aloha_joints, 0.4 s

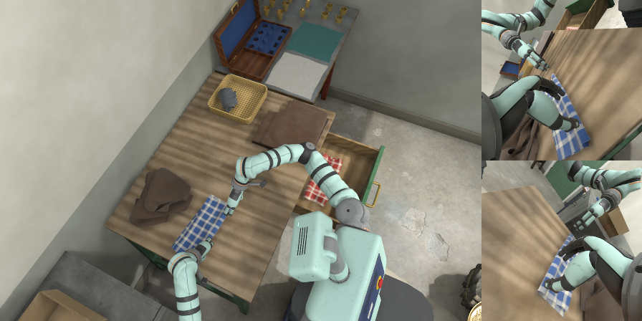R joints 90 60 -39 103 127 -92 2, 566 -103 887, 12 -1 -99, 8 100 0, 51, tips 12 8 104, 18 71 105, 3 71 105. L joints 87 55 -33 96 131 -102 -6, 579 106 887, 14 -1 -99, 7 100 0, 51, tips 13 -8 104, 18 -71 105, 3 -72 105. Torso joints 75. Base. Camera 250 322 2148, 26 -43 -86, -89 -45 -5
[1.527, 0.952, -0.579, 1.679, 2.290, -1.787, -0.103, 0.63, 0.013, -0.008, 0.104, 0.018, -0.071, 0.105, 0.003, -0.072, 0.105, 1.563, 1.054, -0.682, 1.798, 2.214, -1.611, 0.029, 0.63, 0.012, 0.008, 0.104, 0.018, 0.071, 0.105, 0.003, 0.071, 0.105, 0.075, 0.000, 0.000, 0.000]

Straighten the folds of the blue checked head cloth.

[1.566, 0.854, -0.596, 1.448, 2.271, -1.820, -0.237, 0.63, 0.013, -0.008, 0.104, 0.018, -0.071, 0.105, 0.003, -0.072, 0.105, 1.578, 0.954, -0.697, 1.599, 2.182, -1.625, -0.094, 0.63, 0.013, 0.007, 0.104, 0.018, 0.072, 0.105, 0.003, 0.072, 0.105, 0.075, 0.000, 0.000, 0.000]
